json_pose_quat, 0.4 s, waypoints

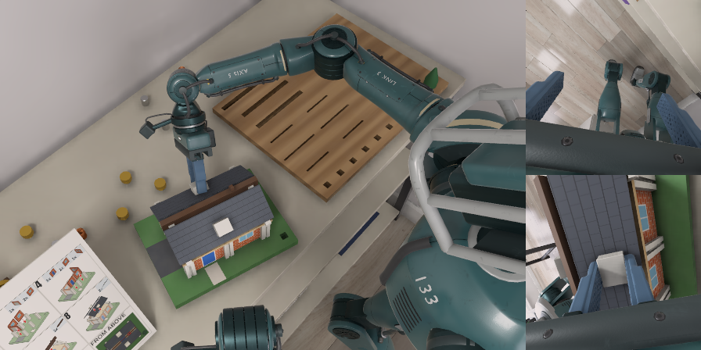R 535 -193 142, -21 56 -80, 53 -63 -58, 27. L 349 187 261, 0 0 -100, 0 -100 0, 110. Base. Camera 295 368 1114, 10 -53 -84, -98 -18 0
{"right": {"position": [0.535, -0.193, 0.142], "rotation": [0.316, -0.901, -0.296, 0.012], "gripper": 0.027}, "left": {"position": [0.349, 0.187, 0.261], "rotation": [0.000, -1.000, 0.000, 0.000], "gripper": 0.110}, "base": [0.000, 0.000, 0.000]}

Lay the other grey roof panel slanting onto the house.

{"right": {"position": [0.536, -0.193, 0.138], "gripper": 0.000}}
